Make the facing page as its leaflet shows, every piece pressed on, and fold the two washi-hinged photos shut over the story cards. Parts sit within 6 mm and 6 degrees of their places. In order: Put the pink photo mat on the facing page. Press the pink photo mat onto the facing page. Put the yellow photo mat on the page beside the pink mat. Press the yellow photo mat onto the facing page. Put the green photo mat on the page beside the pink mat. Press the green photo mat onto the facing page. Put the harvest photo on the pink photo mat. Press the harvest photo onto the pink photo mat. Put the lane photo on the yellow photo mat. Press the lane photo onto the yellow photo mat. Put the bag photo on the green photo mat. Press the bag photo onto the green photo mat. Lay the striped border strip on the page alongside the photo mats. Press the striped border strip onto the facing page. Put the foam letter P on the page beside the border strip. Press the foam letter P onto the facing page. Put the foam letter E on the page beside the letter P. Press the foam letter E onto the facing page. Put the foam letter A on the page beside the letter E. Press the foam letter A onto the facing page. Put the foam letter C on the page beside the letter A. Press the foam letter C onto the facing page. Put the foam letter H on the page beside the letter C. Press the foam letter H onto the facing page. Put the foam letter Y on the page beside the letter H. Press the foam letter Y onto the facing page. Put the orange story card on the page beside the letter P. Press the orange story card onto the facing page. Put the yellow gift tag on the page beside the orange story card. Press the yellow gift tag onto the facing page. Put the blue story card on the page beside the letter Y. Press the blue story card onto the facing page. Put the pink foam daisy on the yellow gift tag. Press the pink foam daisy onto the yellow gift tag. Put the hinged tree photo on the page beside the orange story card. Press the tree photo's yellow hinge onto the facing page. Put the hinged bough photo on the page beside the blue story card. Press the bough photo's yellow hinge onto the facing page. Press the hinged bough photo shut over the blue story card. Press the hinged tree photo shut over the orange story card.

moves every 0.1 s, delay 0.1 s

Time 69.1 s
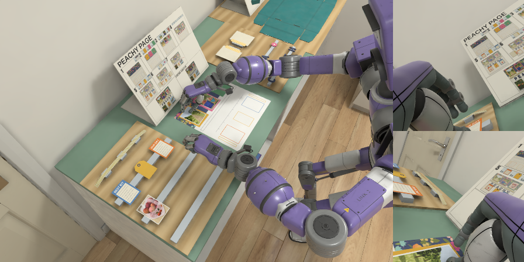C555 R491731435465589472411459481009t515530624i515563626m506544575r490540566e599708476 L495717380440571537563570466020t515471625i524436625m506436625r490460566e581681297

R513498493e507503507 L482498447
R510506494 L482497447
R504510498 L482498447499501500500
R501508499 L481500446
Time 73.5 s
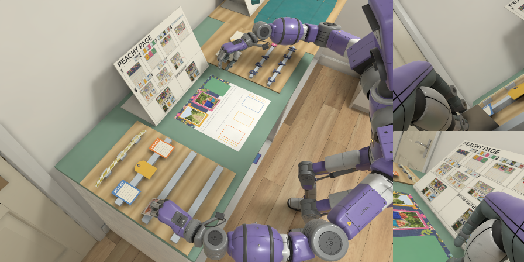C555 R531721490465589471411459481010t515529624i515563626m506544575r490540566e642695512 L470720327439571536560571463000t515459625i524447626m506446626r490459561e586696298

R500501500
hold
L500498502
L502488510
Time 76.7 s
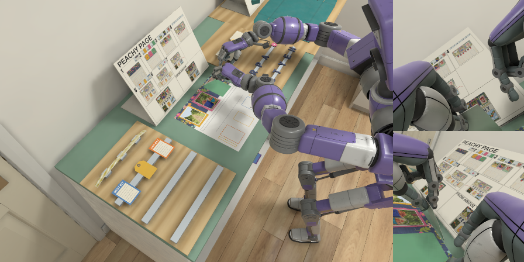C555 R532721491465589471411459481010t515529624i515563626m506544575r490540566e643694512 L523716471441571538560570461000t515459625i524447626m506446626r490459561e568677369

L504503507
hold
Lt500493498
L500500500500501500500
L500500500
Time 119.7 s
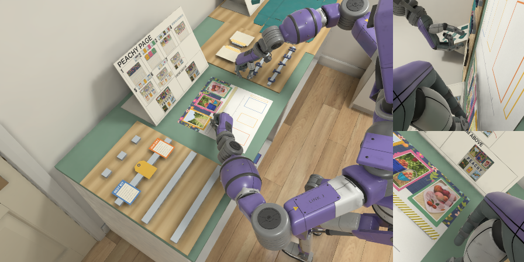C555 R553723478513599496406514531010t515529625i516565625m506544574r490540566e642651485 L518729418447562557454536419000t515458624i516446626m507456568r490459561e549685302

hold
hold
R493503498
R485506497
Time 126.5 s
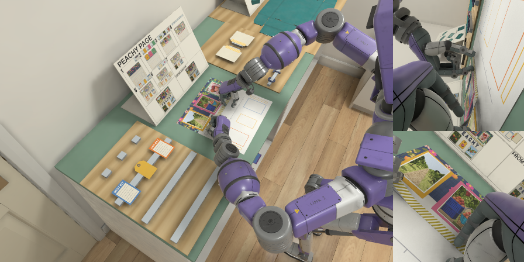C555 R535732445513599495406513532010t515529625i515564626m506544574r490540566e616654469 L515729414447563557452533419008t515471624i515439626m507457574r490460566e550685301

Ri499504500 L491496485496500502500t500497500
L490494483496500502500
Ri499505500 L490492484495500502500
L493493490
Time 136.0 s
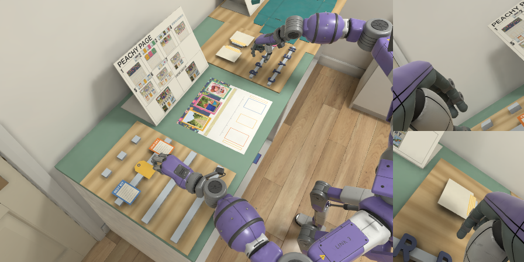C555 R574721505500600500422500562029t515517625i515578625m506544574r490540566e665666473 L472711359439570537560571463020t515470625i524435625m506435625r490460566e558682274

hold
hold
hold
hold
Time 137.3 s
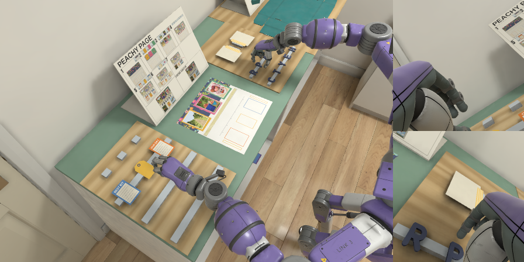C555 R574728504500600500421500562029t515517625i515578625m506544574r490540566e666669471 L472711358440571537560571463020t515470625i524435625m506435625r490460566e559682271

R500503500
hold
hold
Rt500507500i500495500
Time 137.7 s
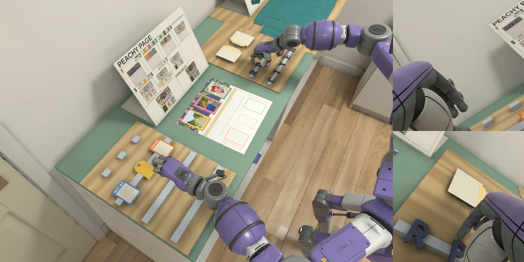C555 R574730504500600500421500562029t515517625i515578625m506544574r490540566e666670471 L472711358439571537560571463020t515470625i524435625m506435625r490460566e559682271

hold
Rt500507500i500495500
Ri500495500
Rt500501500i500499500
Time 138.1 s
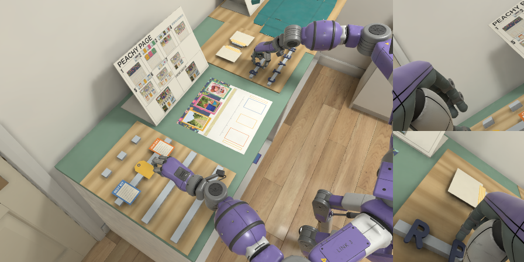C555 R574730504500600500421500562019t515524625i515572626m506544574r490540566e666670471 L472711358440571537560571463020t515470625i524435625m506435625r490460566e559682271

Rt500504499i500496499m500500498r500500498
R500498500m500500497r500500497
R500495500t500505499i500495499m500500497r500500497
R497490495500499500500m500500497r500500497
R492485486m500500497
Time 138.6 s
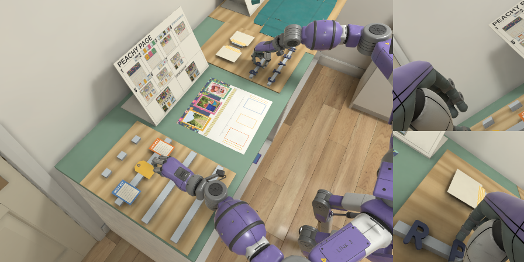C555 R574729504500600500421500562018t515524624i515571625m507544571r490540564e666669471 L472711358440571537560571463020t515470625i524435625m506435625r490460566e559682271

R484484473r500501498
R477486461e485492498
R473490454500499500500e480490496
R472492451
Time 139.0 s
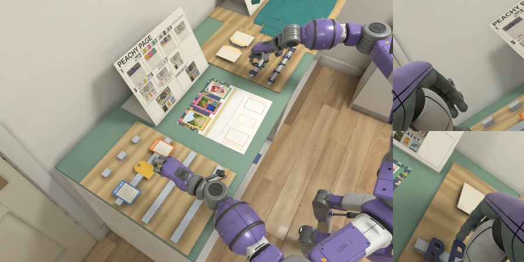C555 R570724496500600500421500561018t515524624i515571625m507544569r490541561e663667470 L472711358439571537560571463020t515470625i524435625m506435625r490460566e559682271

R473495452500499500500
R472499451
R471497452500499500500e469496490
R471498450e465495487
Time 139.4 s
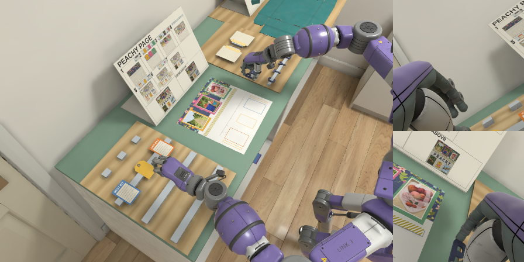C555 R557721473500600500420500560018t515524624i515571625m507544568r490541561e652665468 L472711358440571537560571463020t515470625i524435625m506435625r490460566e559682271

R472499451500499500500e465497485
R472499451e464498482
R472502451500499500500e463500479
R472502451e463500476
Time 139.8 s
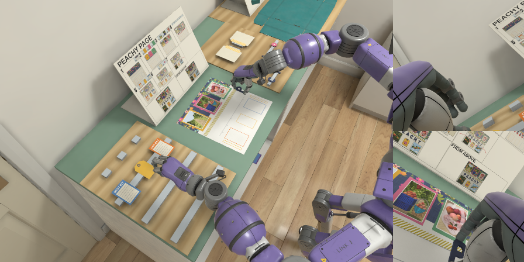C555 R545720452500600500419500559018t515524624i515571625m507544568r490541561e637664461 L472711358439571537560571463020t515470625i524435625m506435625r490460566e559682271

R472503450500499500500
R472503452500499500500
R472505451
R472507453500499500500e467504464
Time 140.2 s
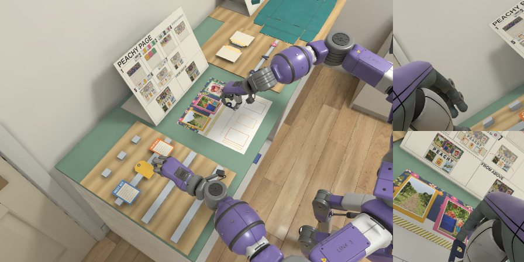C555 R533721431500600500419500558018t515524624i515571625m507544568r490541561e621665450 L472711358439571537560571463020t515470625i524435625m506435625r490460566e559682271

R476509459e472504466
R483511470e482506475
R491509484
R496504494
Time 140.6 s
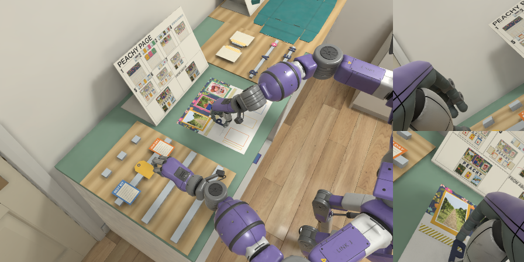C555 R523725414501600500418500558018t515524624i515571625m507544568r490541561e610667436 L472711358440571537560571463020t515470625i524435625m506435625r490460566e559682271

hold
hold
R500508499500498501500
R499515498
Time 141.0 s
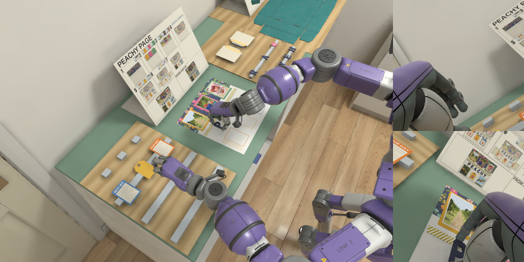C555 R522726413500600500418500558018t515524624i515571625m507544568r490541561e609668434 L472711358439571537560571463020t515470625i524435625m506435625r490460566e559682271

R499516499500498500500
R500511500
R500507500
R500504500t500504500i501497500
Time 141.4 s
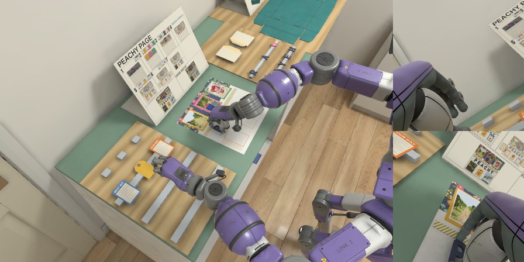C555 R522732412500600500417500555018t515524624i515571625m507544568r490541561e609671434 L472711358440571537560571463020t515470625i524435625m506435625r490460566e559682271

Rt500501500i500499500
Rt500499500i500501500
Rt500498500i500501500
Rt500498500i500502500
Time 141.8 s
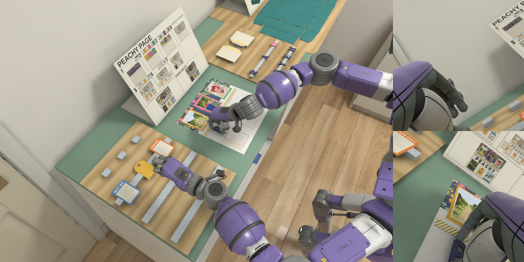C555 R522733412500600500417500555019t515524625i515572625m507544568r490541561e609672434 L472711358440571537560571463020t515470625i524435625m506435625r490460566e559682271

Rt500497500i500502500
Rt500495500i500503500m500500501r500500501
Rm500500503r500499503
Ri500501500m500500504r500499504
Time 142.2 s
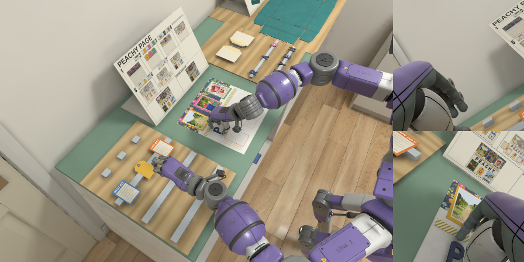C555 R522733412500600500417500555024t515520625i515575625m507544569r490541561e609672434 L472711358440571537560571463020t515470625i524435625m506435625r490460566e559682271

Rm500500504
R500499500r500500502
R500494500
R502490499499500499500m500500501r500500501
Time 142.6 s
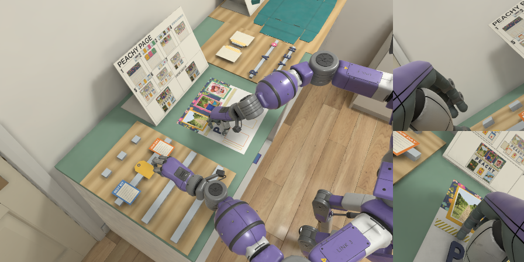C555 R522733412500600500417500555027t515518625i515576625m507543573r490540565e609672434 L472711358440571537560571463020t515470625i524435625m506435625r490460566e559682271

R511491493496501495500
R518495488494502492500
R514501491496502494500e500496501
R505506497498501497500
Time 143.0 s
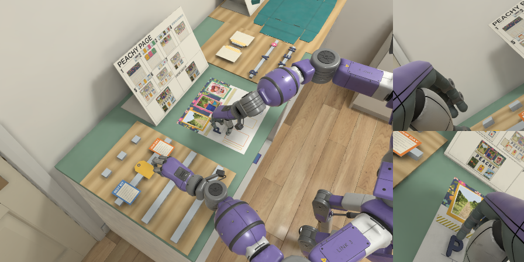C555 R525729410504600496417505556027t515518625i515576625m507543574r490540566e610670435 L472711358440571537560571463020t515470625i524435625m506435625r490460566e559682271

R501507500
R500506500
hold
R500503500
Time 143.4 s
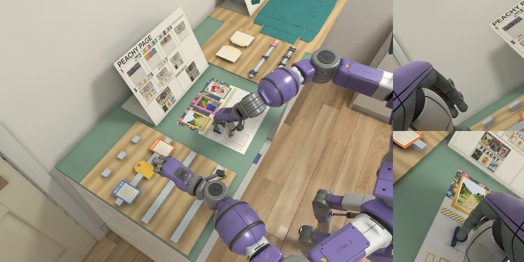C555 R528731409508599494418510557027t515518625i515575625m507543574r490540566e609670435 L472711358440571537560571463020t515470625i524435625m506435625r490460566e559682271

hold
hold
R506493507t500499499i500503500
R512484515500500500500t500499500
R520479528
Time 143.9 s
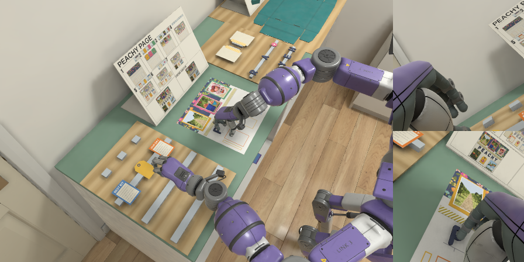C555 R529729411508599494418510557028t515517624i515577625m507543574r490540566e610670436 L472711358440571537560571463020t515470625i524435625m506435625r490460566e559682271

R528483537501499501500e529486534
R532486543i500499500
R533489544
R532492544500499500500
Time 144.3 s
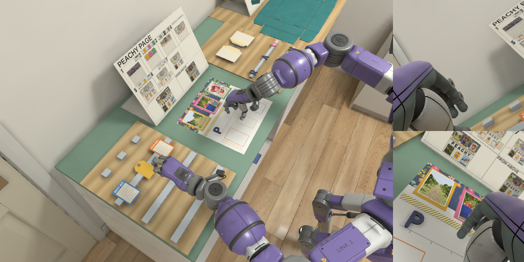C555 R541723426506600495418508556029t515517625i515578625m507543574r490540566e622664450 L472711358440571537560571463020t515470625i524435625m506435625r490460566e559682271

R533493545501499501500e543496529
R533495544e544496525
R533495543e541498520
R532496544500500500500e544499518
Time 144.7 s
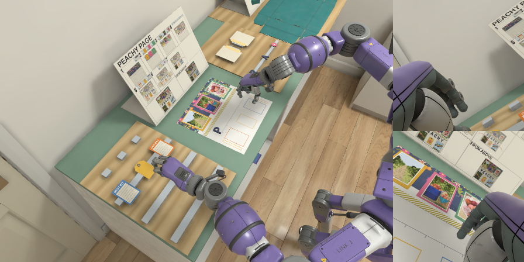C555 R554720445505600496417506556029t515517625i515577625m507543574r490540566e640663463 L472711358439571537560571463020t515470625i524435625m506435625r490460566e559682271

R533498544501499501500e544501515
R533498544e544501512
R532497544
R533499545501500500500
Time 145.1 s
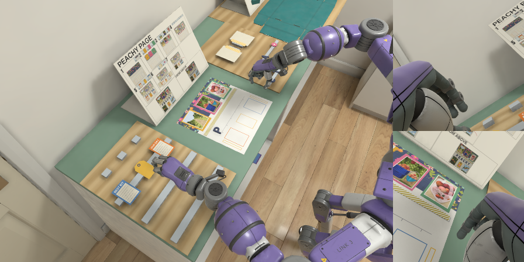C555 R568719464504600497417505555029t515517625i515577625m507543574r490540566e658663469 L472711358440571537560571463020t515470625i524435625m506435625r490460566e559682271

R533500544501499501500
R534500545
R533500544501500501500
R532500544501500501500e530500499
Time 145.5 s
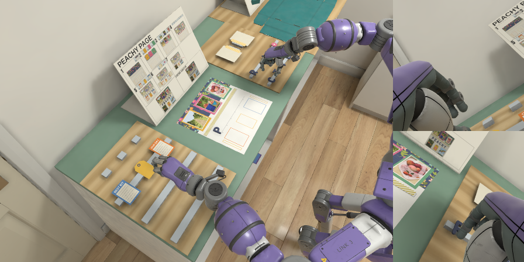C555 R582718483503600498416503554029t515517625i515577625m507543574r490540566e675665471 L472711358440571537560571463020t515470625i524435625m506435625r490460566e559682271

R532501543e528500497
R532501544501499501500e524502497
R532502544e520501497
R534505545501500501500
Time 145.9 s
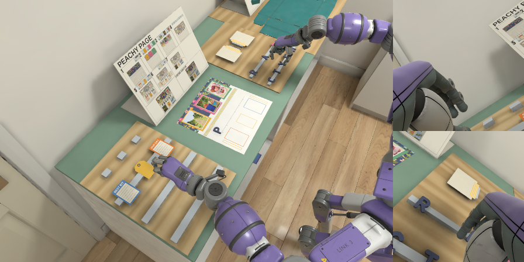C555 R596719502501600499415502553029t515517625i515577625m507543574r490540566e687666470 L472711358439570537560571463020t515470625i524435625m506435625r490460566e559682271

R532504542
R527506536501500501500
R521508528
R511506515
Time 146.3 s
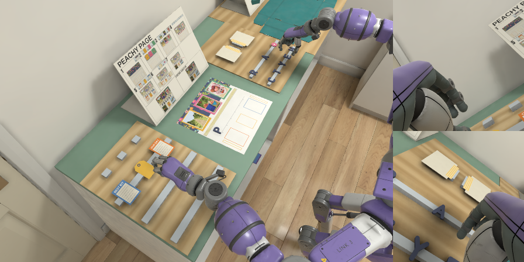C555 R608721518500600500415500553029t515517625i515577625m507543574r490540566e693667469 L472711358440571537560571463020t515470625i524435625m506435625r490460566e559682271

hold
hold
R500500500
R500501500
